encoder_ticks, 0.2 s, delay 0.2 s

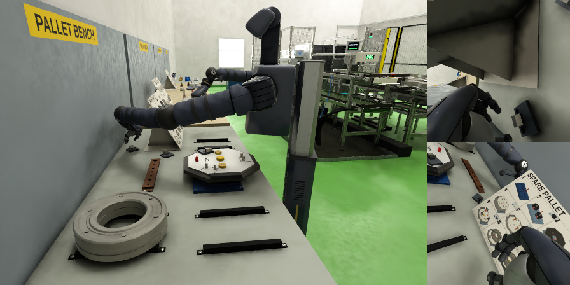R joints 71 84 -65 117 107 -62 -26, 440 -310 171, 0 0 -100, 57 82 0, 22, tips 15 28 124, 24 65 125, 7 65 125, -10 40 66, -21 39 60. L joints 73 9 -74 39 110 -54 -109, 724 -6 54, 54 -20 -82, 34 94 0, 23, tips 15 -20 124, 15 -74 125, 7 -43 74, -10 -40 66, -21 -39 59. Torso joints 690. Base. Camera 12 1100 463, 23 -92 -32, -97 -24 0
2852,3007,1313,3377,3261,1338,1754,22,15,28,124,24,65,125,7,65,125,-10,40,66,-21,39,60,2884,2152,1210,2496,3303,1436,809,23,15,-20,124,15,-74,125,7,-43,74,-10,-40,66,-21,-39,59,690,0,0,2048

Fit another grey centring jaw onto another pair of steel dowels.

2852,3008,1313,3377,3261,1338,1754,23,15,28,124,24,65,125,7,66,125,-10,40,66,-21,40,59,2856,2126,1223,2442,3299,1442,758,23,15,-20,124,15,-74,125,7,-44,73,-10,-40,65,-21,-39,59,690,0,0,2048
